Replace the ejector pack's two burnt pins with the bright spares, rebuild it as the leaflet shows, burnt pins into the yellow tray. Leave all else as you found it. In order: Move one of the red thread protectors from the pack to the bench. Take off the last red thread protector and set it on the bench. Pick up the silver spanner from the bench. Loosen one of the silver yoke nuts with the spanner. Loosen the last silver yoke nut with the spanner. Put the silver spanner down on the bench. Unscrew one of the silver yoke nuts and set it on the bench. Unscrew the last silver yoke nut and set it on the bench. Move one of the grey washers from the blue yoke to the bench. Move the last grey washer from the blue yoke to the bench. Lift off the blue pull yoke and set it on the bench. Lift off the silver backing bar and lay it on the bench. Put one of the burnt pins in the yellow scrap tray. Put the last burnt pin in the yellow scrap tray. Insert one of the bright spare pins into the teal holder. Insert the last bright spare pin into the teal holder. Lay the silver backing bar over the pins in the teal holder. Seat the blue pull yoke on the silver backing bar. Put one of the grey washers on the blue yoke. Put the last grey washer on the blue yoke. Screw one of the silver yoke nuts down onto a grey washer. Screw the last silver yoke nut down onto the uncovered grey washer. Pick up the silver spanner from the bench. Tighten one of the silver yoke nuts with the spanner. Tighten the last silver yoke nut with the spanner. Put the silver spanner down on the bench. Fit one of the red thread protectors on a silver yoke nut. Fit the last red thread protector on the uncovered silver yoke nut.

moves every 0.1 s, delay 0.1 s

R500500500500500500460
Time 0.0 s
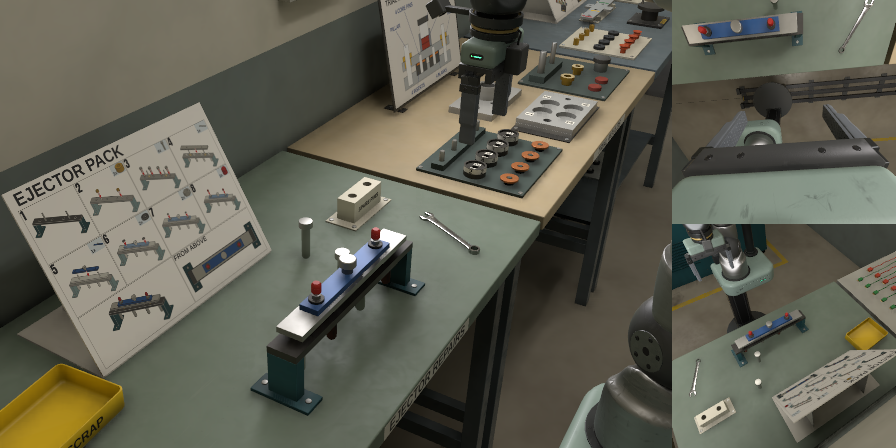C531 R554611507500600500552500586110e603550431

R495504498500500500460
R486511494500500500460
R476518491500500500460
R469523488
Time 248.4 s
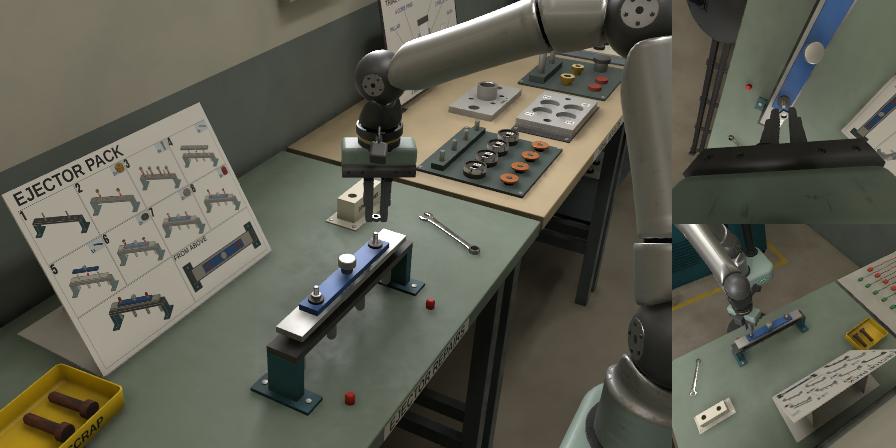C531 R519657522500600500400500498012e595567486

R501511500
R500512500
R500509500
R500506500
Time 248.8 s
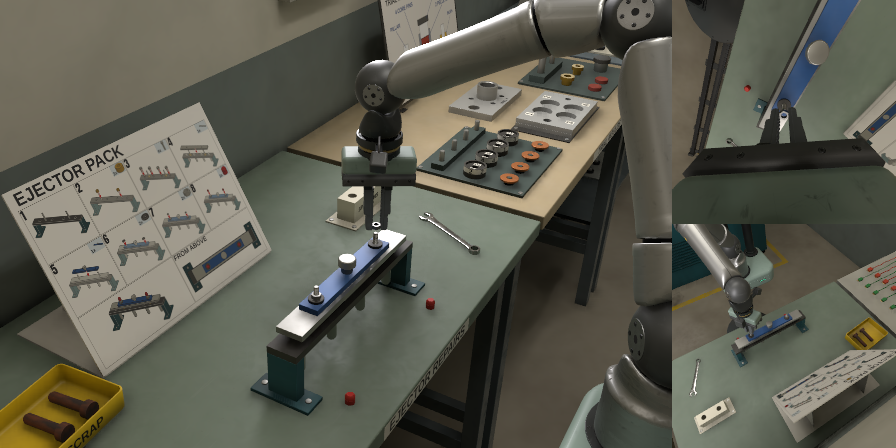C531 R519661522500600500400500498012e595568488

R500504500
R500504500
R500504500
R500505500
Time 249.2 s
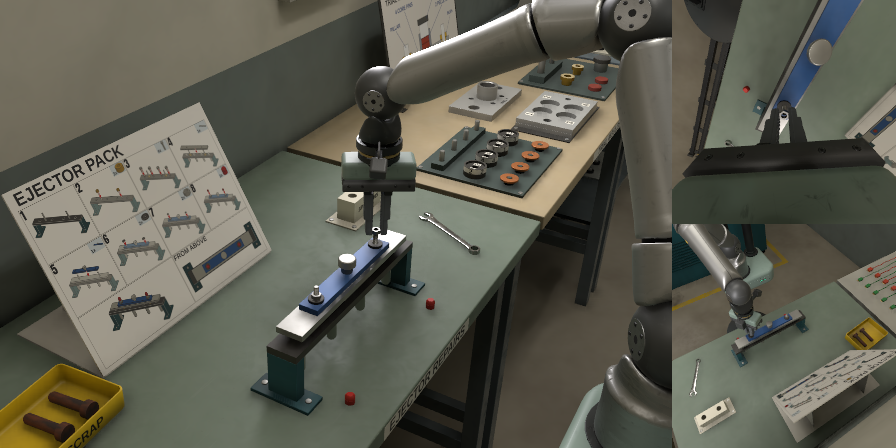C531 R519663522500600500400500498012e594568488

R500507500
R500507500
R500505500
R500503500
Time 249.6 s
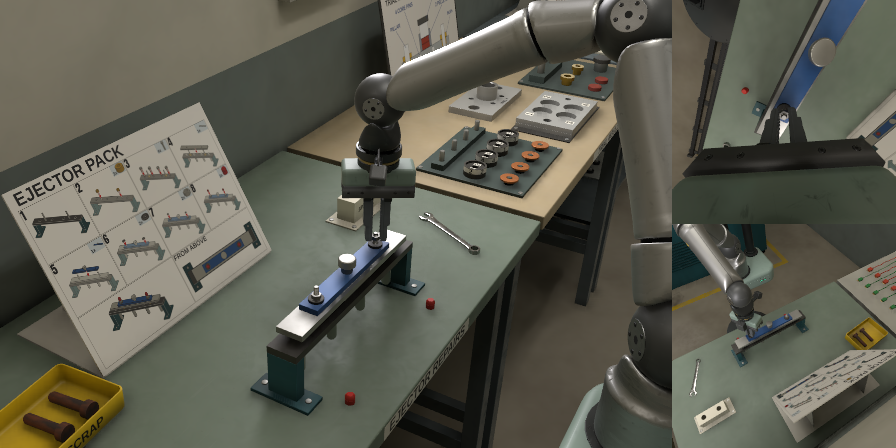C531 R519666522500600500400500498012e594569489

R500502500
hold
hold
R500501500500516500504
R500501500500533500500
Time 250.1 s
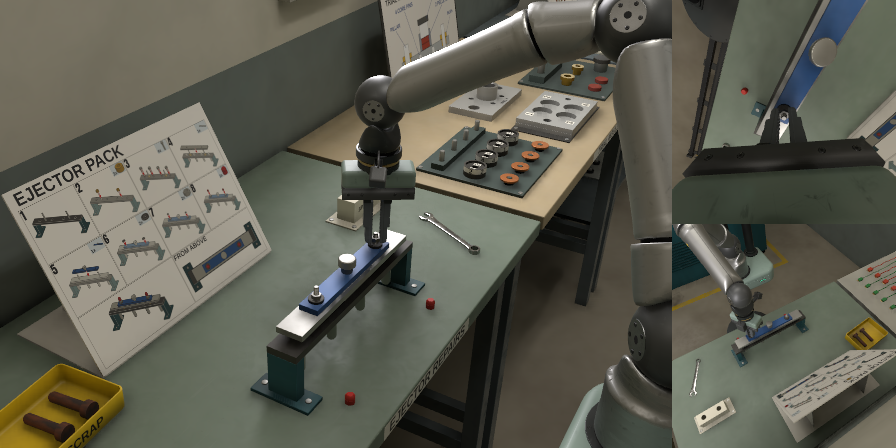C531 R519667522500600500400500498012e594569490

R500501500500544500500
R500501500500550500500e491494489
R500501500500553500500
R500501500500554500500
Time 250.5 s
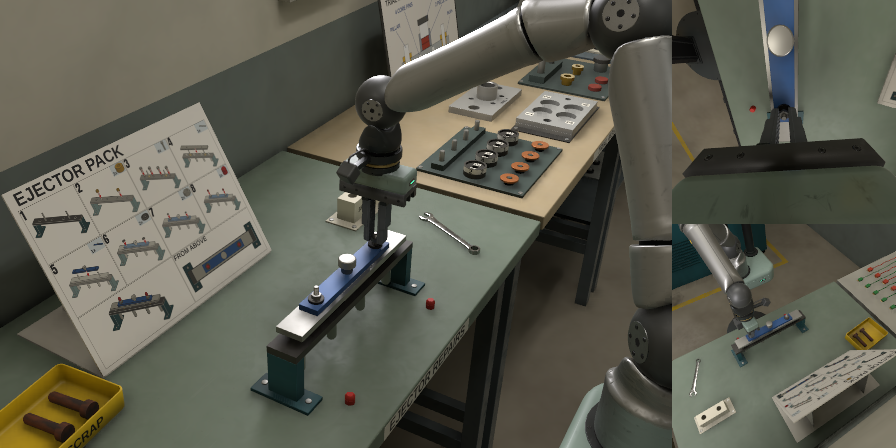C531 R519667522500600500418500557013e590566485

R500501500500554499500
R500501500500553499500
R500501500500553500500
R500501500500553500500
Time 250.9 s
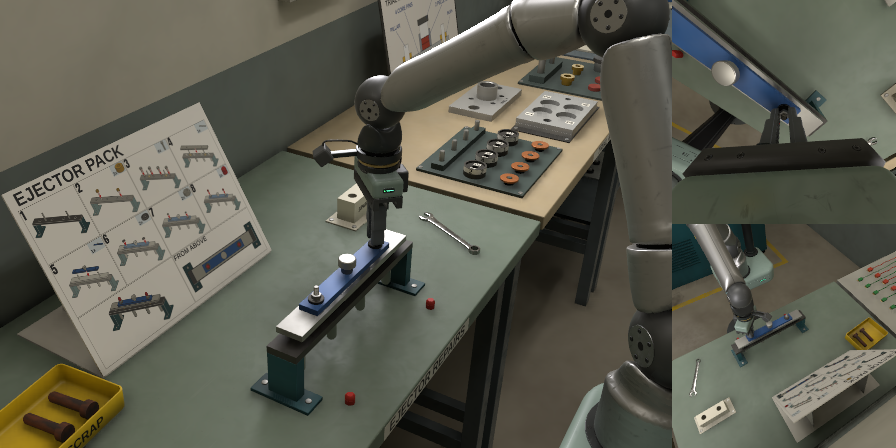C531 R519667522500600500486500599013e585564479

R500501500500554500500e492498492
R500501500500554500500
R500501500500554500500
R500501500500553500500
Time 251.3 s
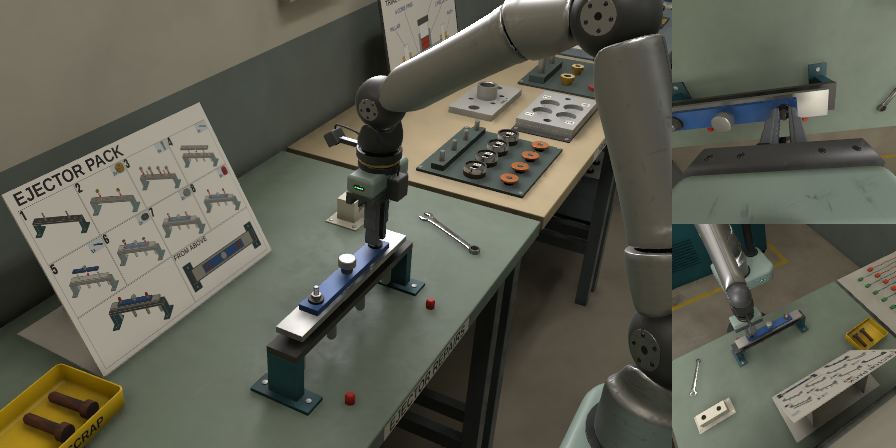C531 R519667522500600500563500577013e581563475

R500501500500553500500
R500501500500554500500
R500501500500554500500
R500501500500553500500e494500495
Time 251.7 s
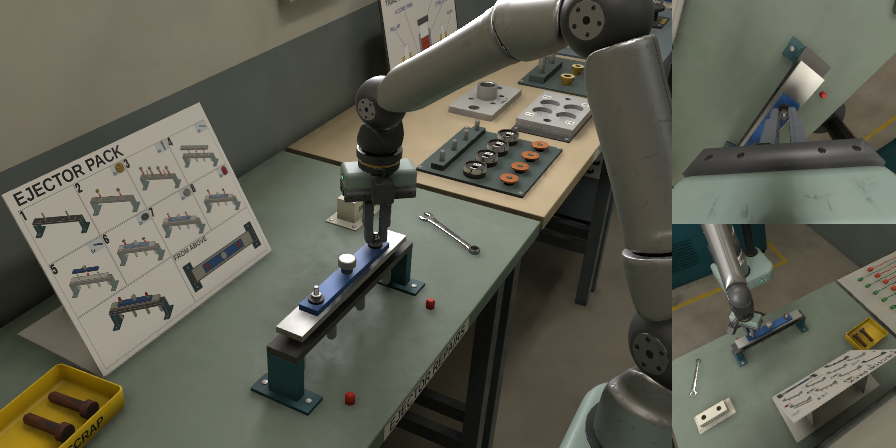C531 R519667522500600500600500506013e577562471

R500501500500553500500
R500501500500553500500
R500501500500553500500
R500501500500554500500
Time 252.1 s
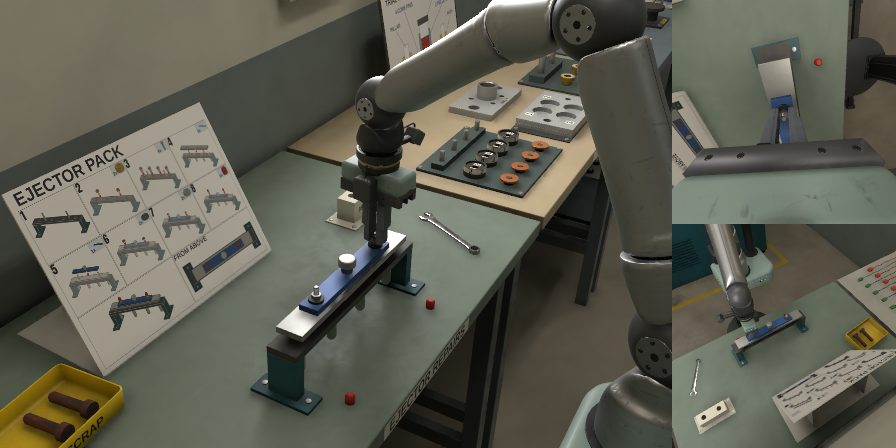C531 R519667522500600500573500431013e574562468

R500501500500554500500
R500501500500551500500
R500501500500542500500
R500501500500530500510
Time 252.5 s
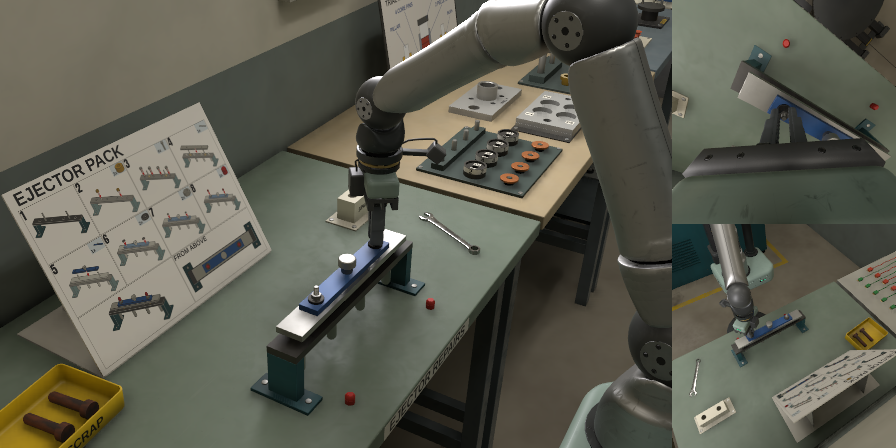C531 R519667522500600500500500400013e571562465

R500501500500516500508
hold
hold
R500499500500497500500e503499503
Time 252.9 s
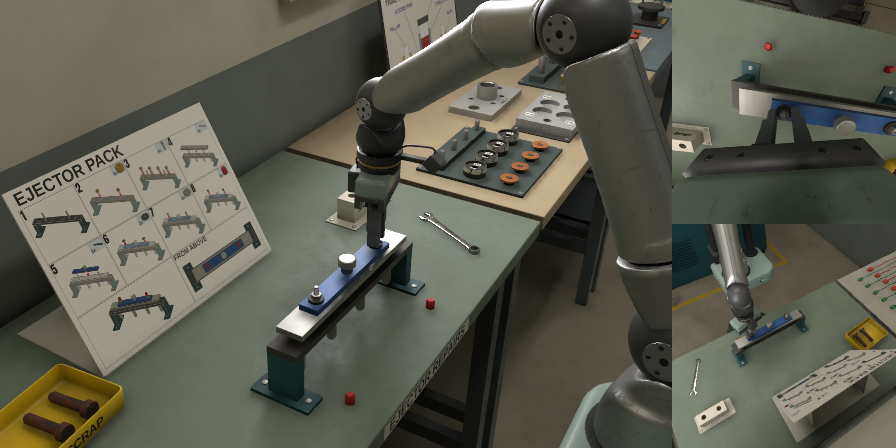C531 R519667522500600500471500404021e569562463

R500499500500484500500e505499505
R500500501500470500500
R499500500500458500500
R500500500500451500500
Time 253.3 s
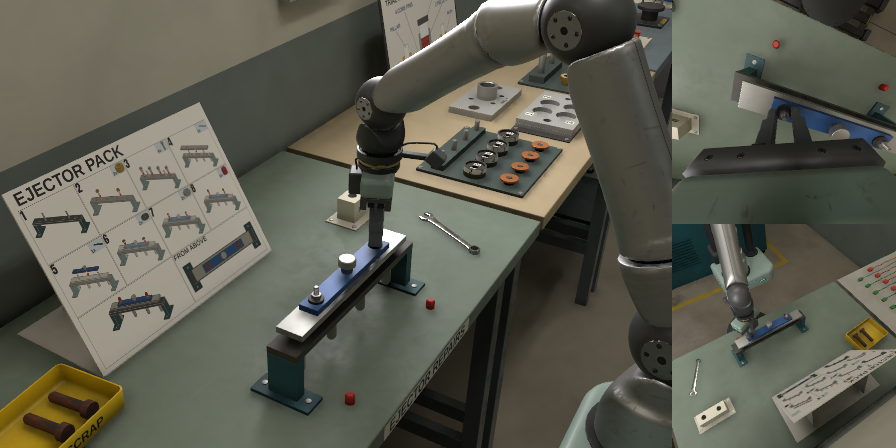C531 R519667522500600500495500400021e571561465

R501500500500449500500
R500500500500449500500
R500500500500449500500
R500500500500448500500
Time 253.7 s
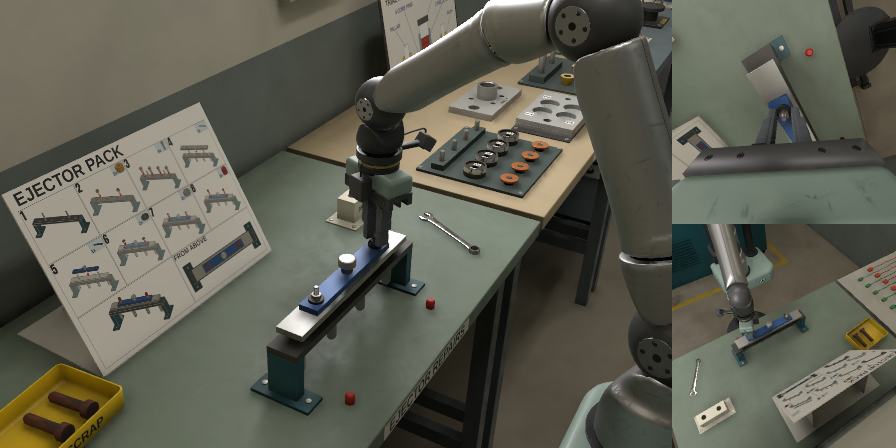C531 R519667522500600500566500425021e574561468

R500500500500448500500e509501509
R500500500500449500500
R500500500499449500500
R500500499499448500500
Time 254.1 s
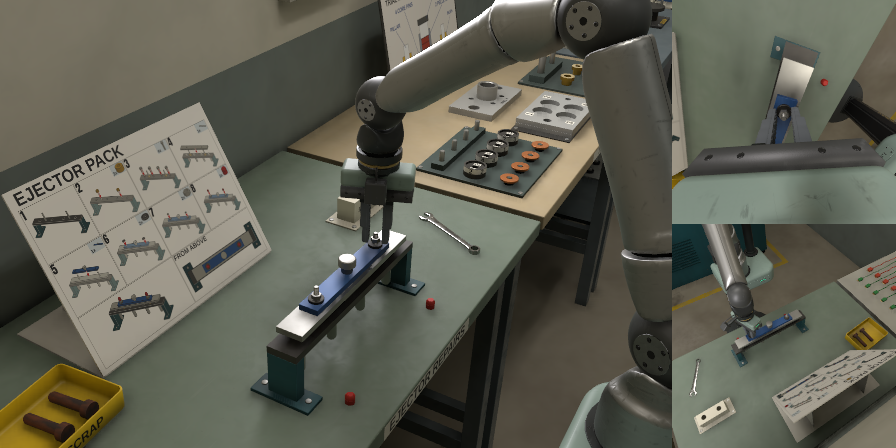C531 R519667523500600500600500494021e577562471

R500500500500449500500
R500500500500449500500
R500500500500448500500e509503510
R500500500500448500500
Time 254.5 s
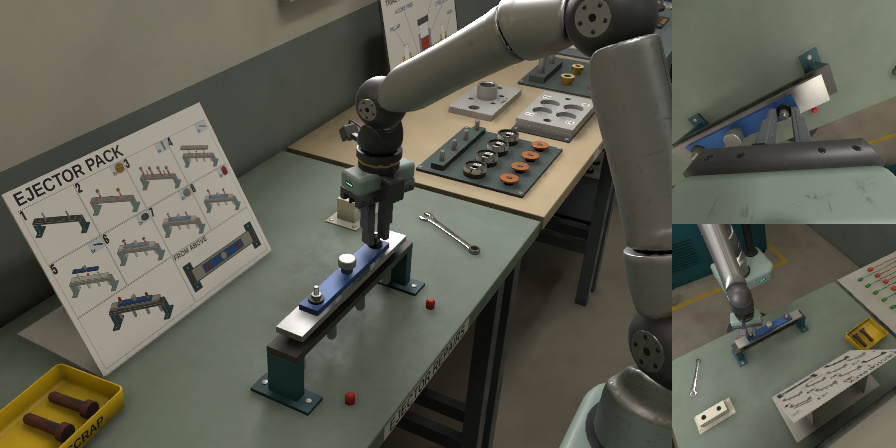C531 R519667522500600500574500567021e580562474

R500500500500448500500
R500500500500449500500
R500500500500449500500
R500500500500448500500e511505512
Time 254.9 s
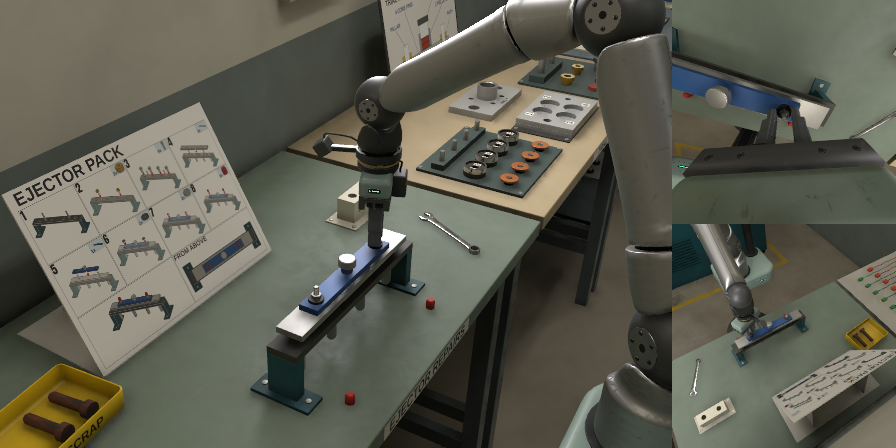C531 R519667522500600500504500600021e584564478

R500500500500448500500
R501500501500449500500
R500500500500449500500
R499500500500448500500
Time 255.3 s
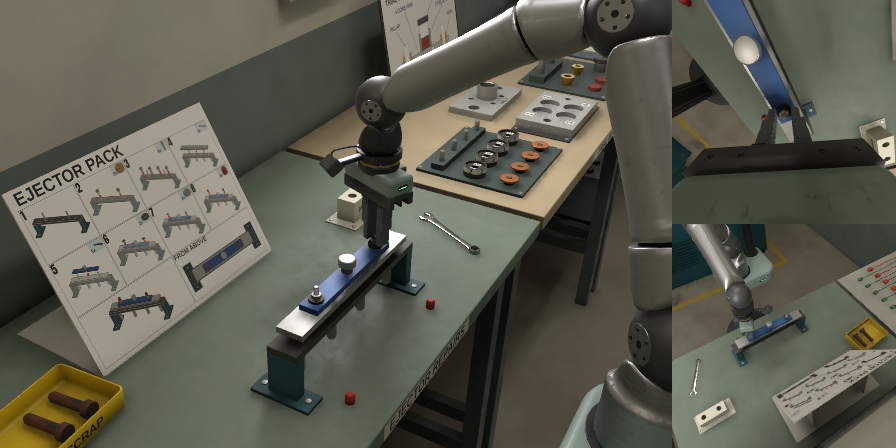C531 R519667522500600500432500573021e589566483

R500500500500448500500e512508516
R500500500500451500500
R500500500500460500500
R500500499500471500500
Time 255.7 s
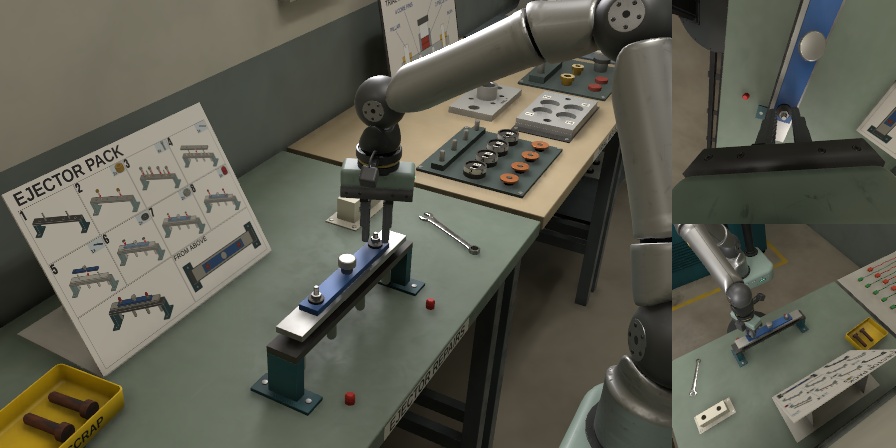C531 R519667523500600500400500504021e594569489

R500500500500485500500
hold
hold
R500500500500500500487
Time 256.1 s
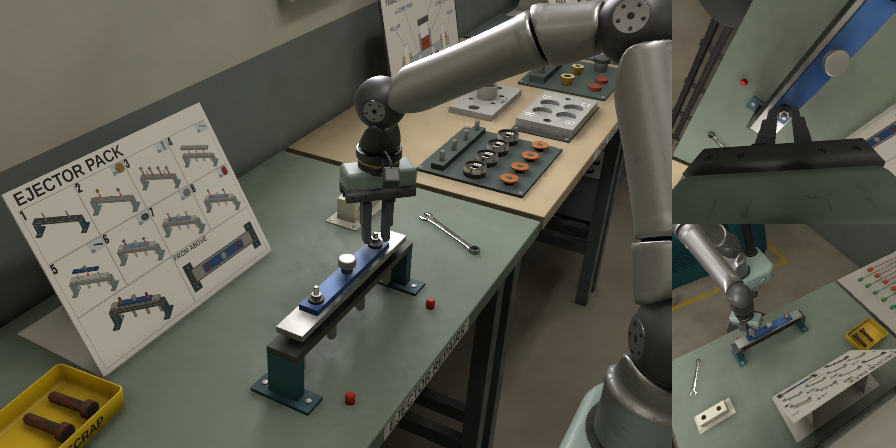C531 R519667522500600500403500476021e595570491

hold
hold
hold
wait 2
R500500500500515500500
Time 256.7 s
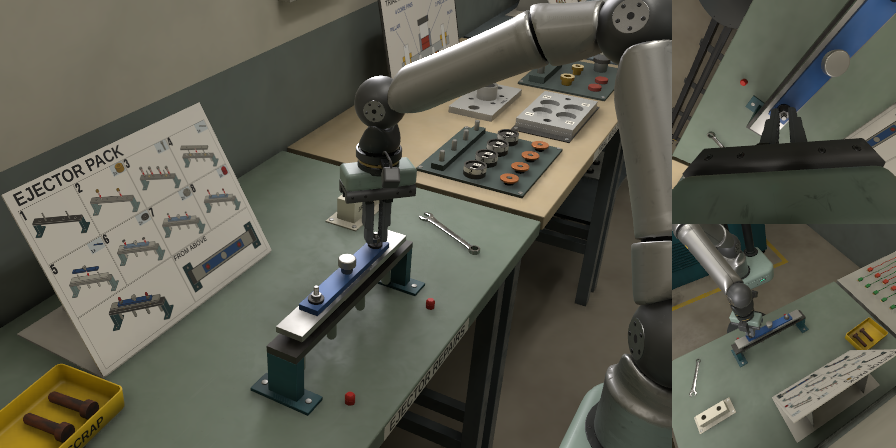C531 R519667522500600500403500476013e595570492

R500500500500532500500
R500500500500543500500
R500500500500548500500
R500500500500551500500
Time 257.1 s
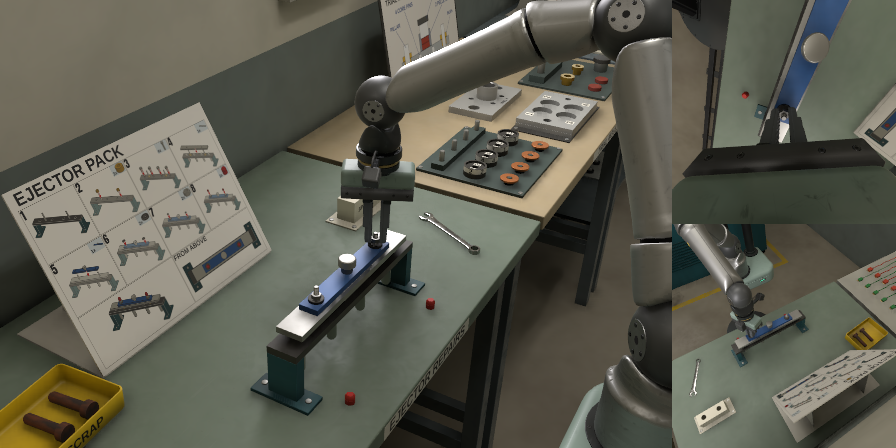C531 R519667522500600500402500518013e592568488

R500500500500552500500e491495489
R500500500500552500500
R500500500500551500500
R500500500500551500500
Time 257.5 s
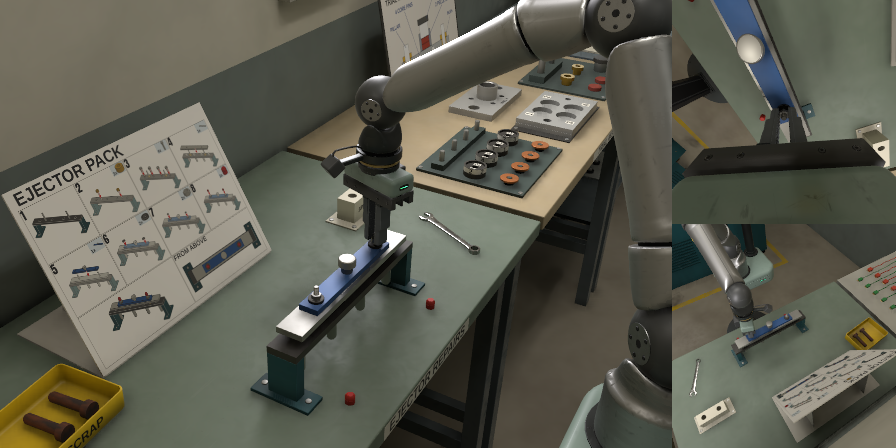C531 R519667522500600500443500582013e588565482

R500500500500552500500
R500500500500551499500
R500500500500551499500
R500500500500552500500
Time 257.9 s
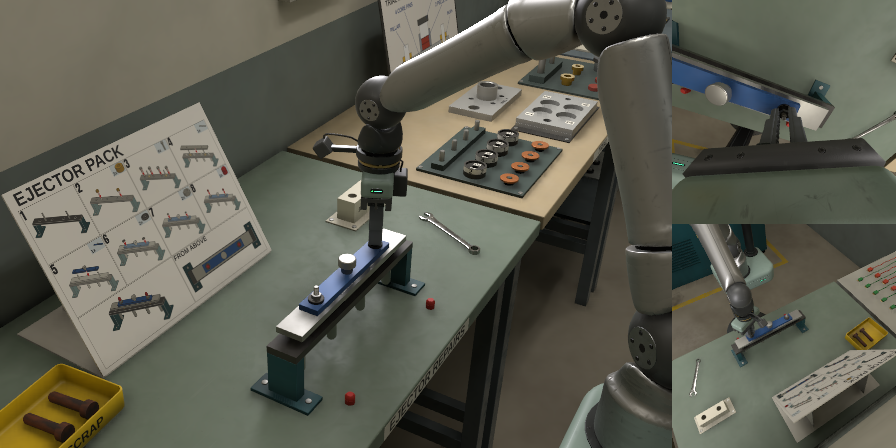C531 R519667522500600500518500598013e583563477

R500500500500552500500e494498493
R500500500500551500500
R500500500500551500500
R500500500500552500500
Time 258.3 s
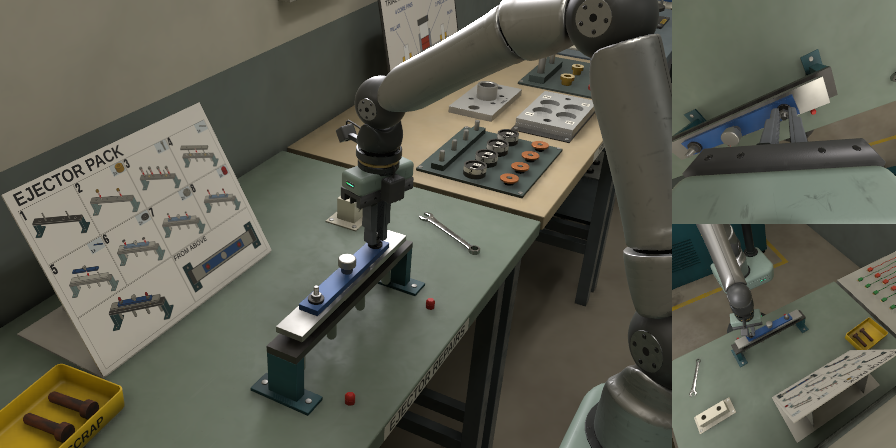C531 R519667522500600500583500556013e580562474

R500500500500552500500
R500500500500551500500
R500500500500551500500
R500500500500552499500
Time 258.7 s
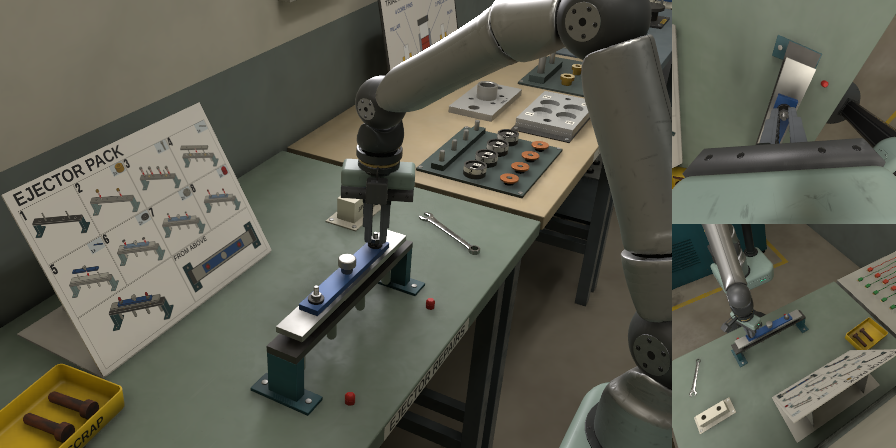C531 R519667522500600500598500480013e576562470

R500500500500552499500e495499495
R500500500500551500500
R500500500500551500500
R500500500501552500500
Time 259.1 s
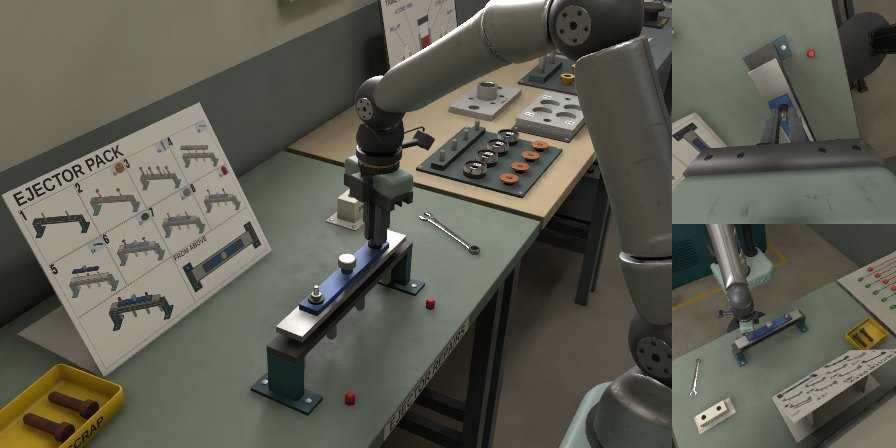C531 R519667522500600500555500416013e573561468

R500500500501550500500
R500500500500540500500
R500500500500529500510
R500500500500516500508
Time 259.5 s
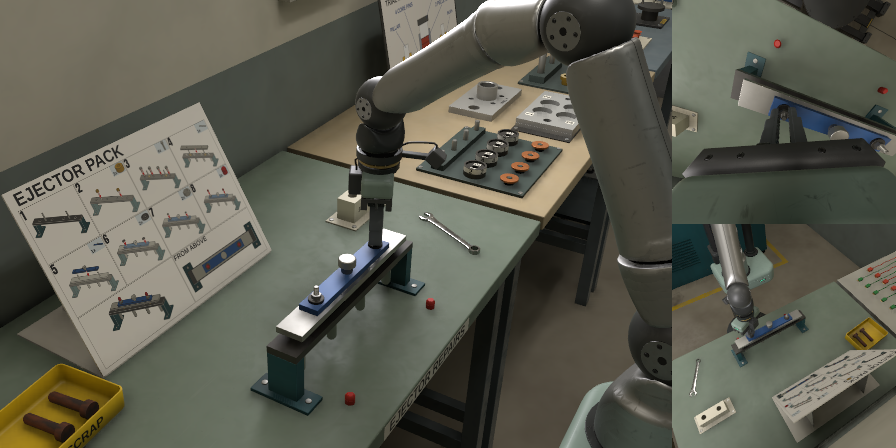C531 R519667522500600500486500401013e570561464

R500500500500502500500
R500500500500485500500
R500500500500469500500
R500500500500458500500
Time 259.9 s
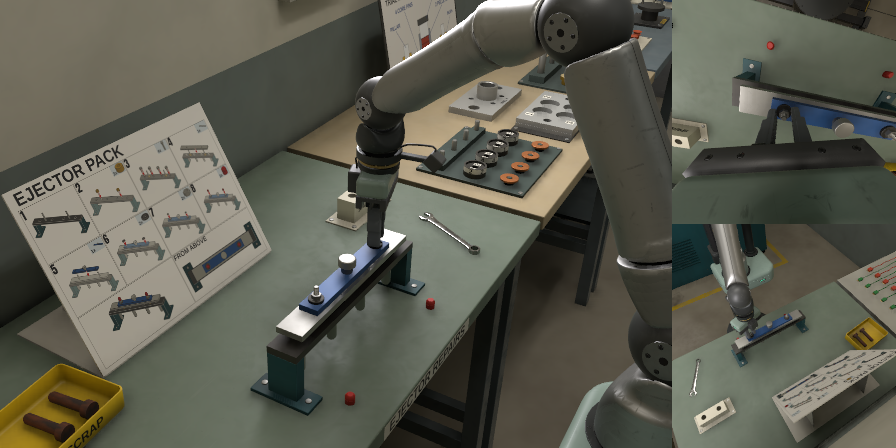C531 R519667522500600500481500402021e570561464

R500500500500451500500
R500500500500449500500e510500509
R500500500500448500500
R500500500500448500500
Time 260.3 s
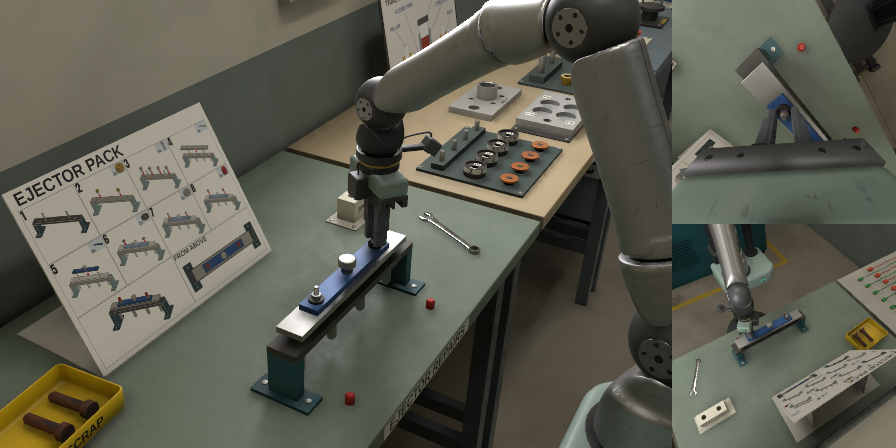C531 R519667522500600500550500413021e573561467

R500500500500449500500
R500500500500449500500
R500500500500448500500
R500500500500448500500
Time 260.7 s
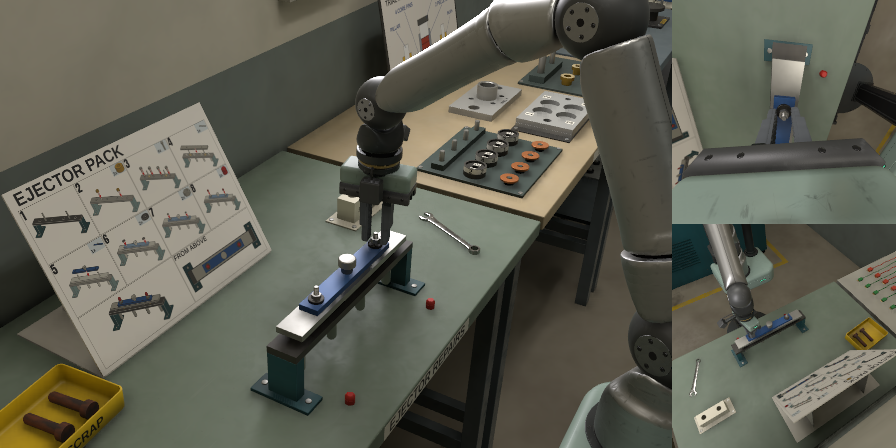C531 R519667522500600500597500475021e576562470

R501500500500449499500
R500500500500449499500e509503511
R499500500499448500500
R501501501499448500500
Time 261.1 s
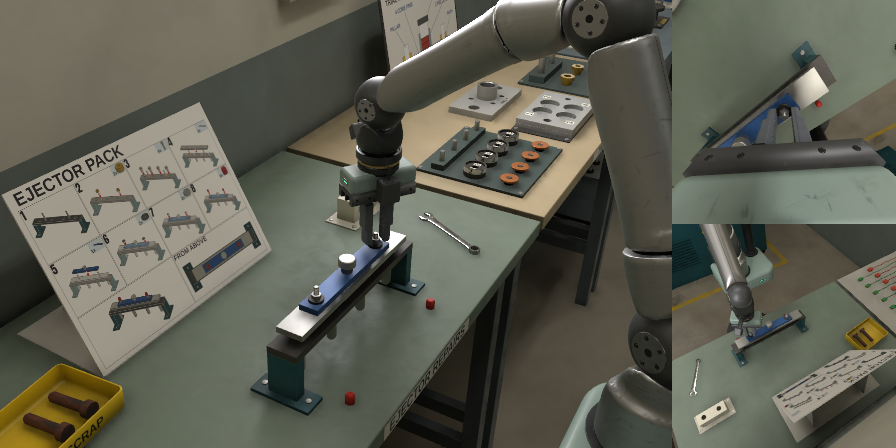C531 R519667522500600500586499551021e580562473

R500500500500449500500
R500500499500449500500
R500500500500448500500
R500500500500448500500
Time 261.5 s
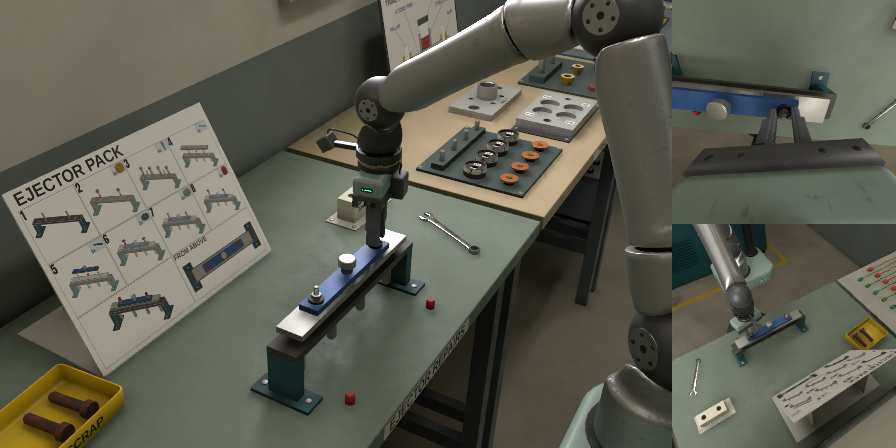C531 R519667522500600500524500597021e583563477

R500500500500449500500
R500500500500449500500e511505513
R500501500500448500500
R500501500500448500500
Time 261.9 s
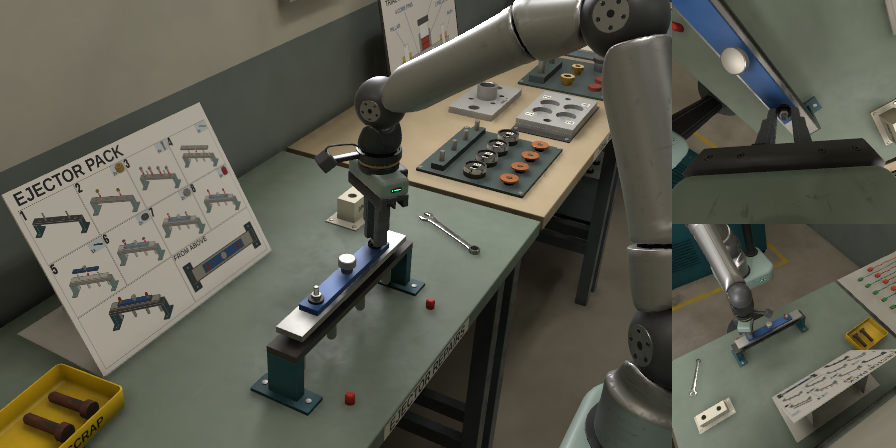C531 R519667522500600500448500585021e587565482

R500500500500449500500
R500500500500449500500
R500500500500450500500e512510516
R500500500500459500500
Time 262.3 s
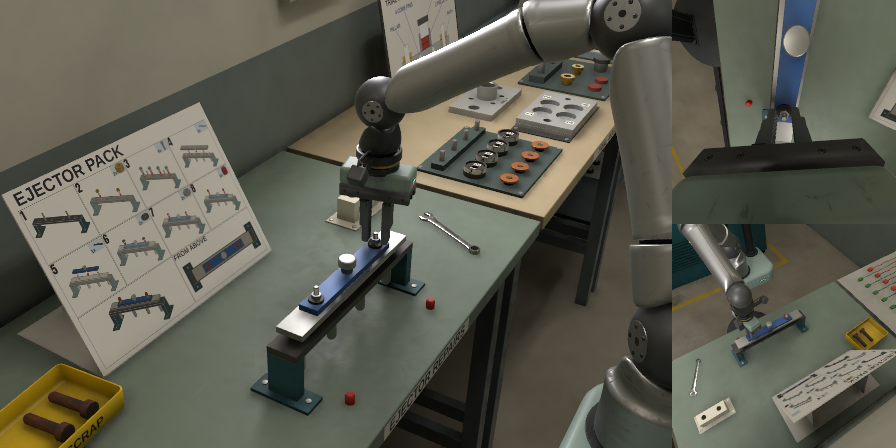C531 R519667522500600500403500522021e592568487

R501500501500471500500
R500500500500485500500
hold
hold
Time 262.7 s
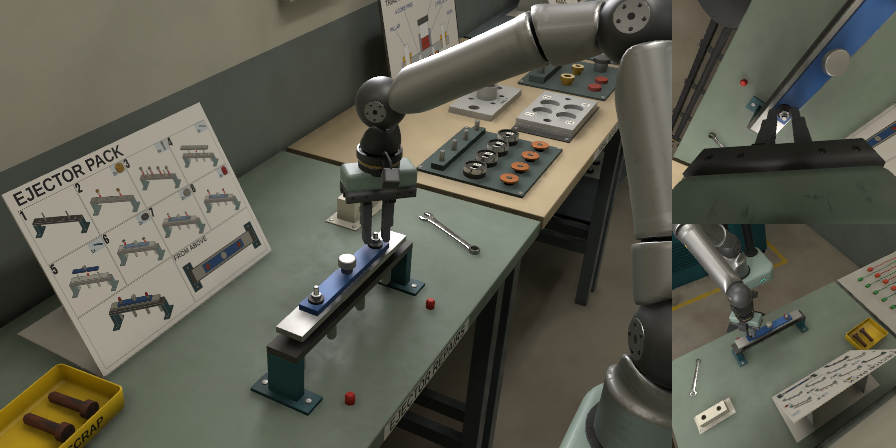C531 R519667522500600500403500476021e595571492

R500500500500500500487
hold
hold
hold
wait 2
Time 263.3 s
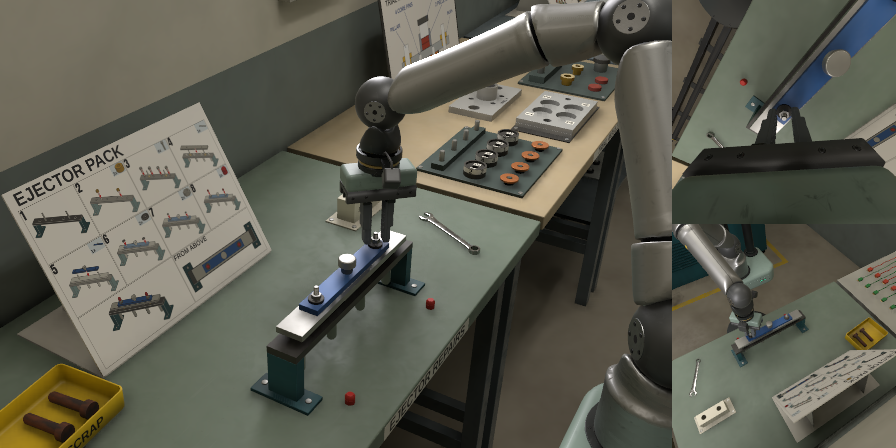C531 R519667522500600500403500476019e595571492

hold
hold
R500500500500516500500
R500500500500532500500
R500500500500542500500
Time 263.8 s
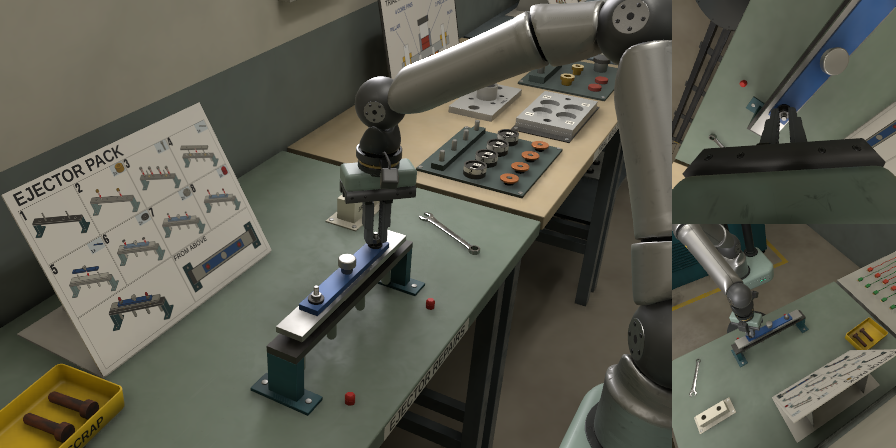C531 R519667522500600500401500486012e595570491

R500500500500549500500
R500500500500551500500
R500500500500551500500
R500500500500551500500
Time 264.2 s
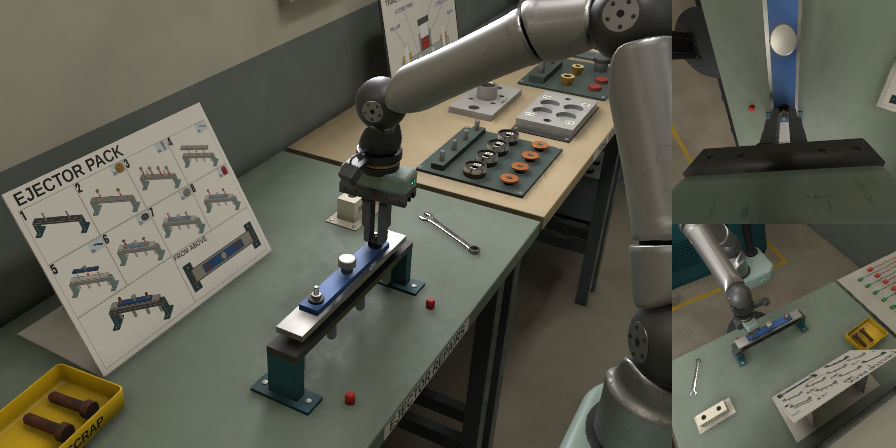C531 R519667522500600500416500554012e590566485

R500500500500552500500
R500500500500552499500e492497491
R500500500500551499500
R500500500500551500500
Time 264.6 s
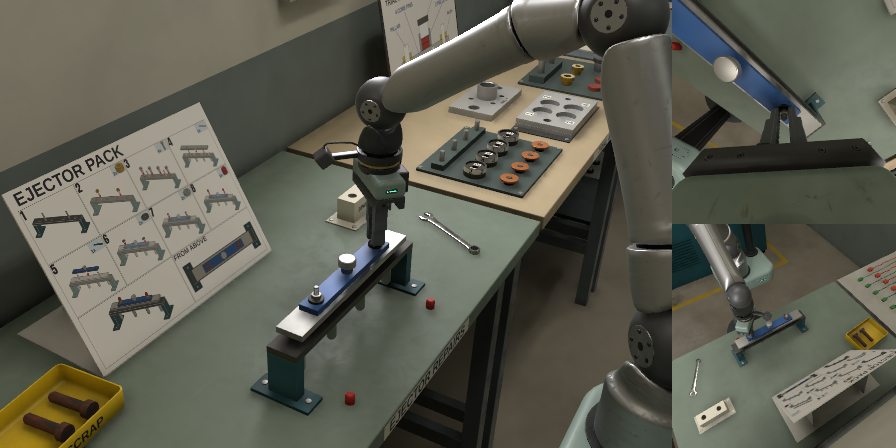C531 R519667522500600500479500598012e585564480

R500500500500552500500
R500500500500552500500
R500500500500551500500
R500500500500551500500
